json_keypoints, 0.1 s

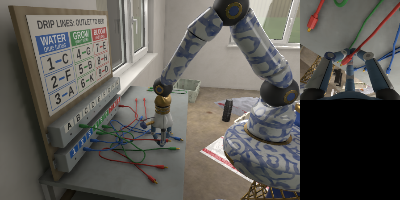R 439 -123 36, -1 0 -100, -10 -99 0, 0, tips 0 -8 147, 6 3 147, -6 4 146. Base. Camera 608 530 529, -16 -90 -40, -98 18 0
{"arm": {"points": [439.4, -123.8, 156.1, 439.7, -113.6, 36.2, 437.6, -133.4, 36.1], "thumb": [0.0, -7.6, 146.8], "index": [6.2, 3.4, 146.9], "middle": [-6.4, 3.6, 146.5]}, "base": [0.0, 0.0, 0.000]}

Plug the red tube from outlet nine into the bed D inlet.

{"arm": {"points": [437.4, -129.5, 154.9, 439.0, -106.2, 35.0, 434.3, -152.2, 34.9], "thumb": [0.0, 17.3, 129.8], "index": [-24.8, -14.6, 119.9], "middle": [23.6, -13.4, 120.5]}}
